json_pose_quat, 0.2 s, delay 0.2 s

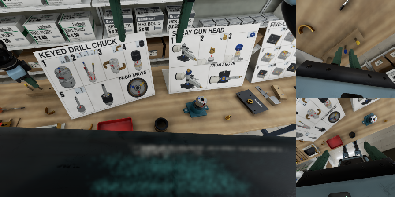R 365 6 393, 0 0 -100, 0 -100 0, 110. L 487 580 73, 5 2 -100, 69 72 5, 22. Base. Camera 110 2 531, 56 2 -83, 4 -100 0
{"right": {"position": [0.365, 0.006, 0.393], "rotation": [0.000, -1.000, 0.000, 0.000], "gripper": 0.110}, "left": {"position": [0.487, 0.580, 0.073], "rotation": [0.021, 0.374, 0.927, 0.017], "gripper": 0.022}, "base": [0.000, 0.000, 0.000]}

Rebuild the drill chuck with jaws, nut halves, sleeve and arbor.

{"right": {"position": [0.366, 0.007, 0.393]}, "left": {"position": [0.486, 0.580, 0.073], "rotation": [0.019, 0.374, 0.927, 0.020], "gripper": 0.000}}
